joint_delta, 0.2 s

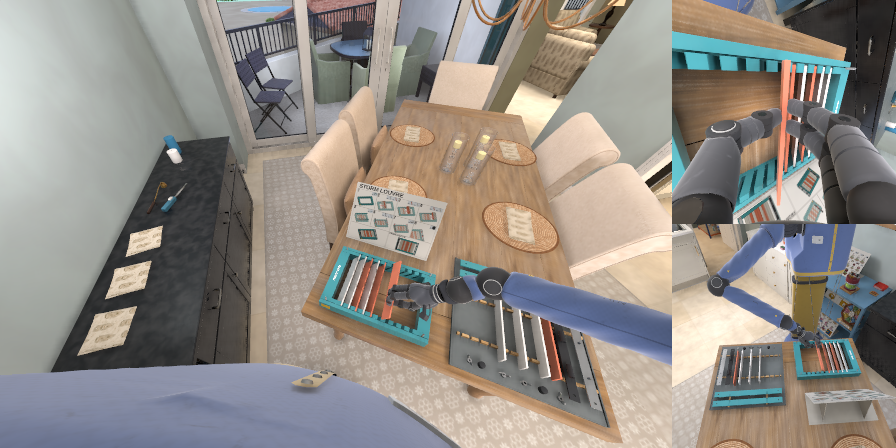R joints 61 50 -103 114 -33 -7 49, 535 -62 113, -2 61 -79, 2 79 61, 1, tips 0 -12 176, 15 11 178, -15 11 178. Torso joints 928. Base. Camera 129 20 975, 61 23 -76, 35 -94 -1

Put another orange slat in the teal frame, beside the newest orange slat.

R490502502489515517486499t500521489i500484493m500483492 B500500500
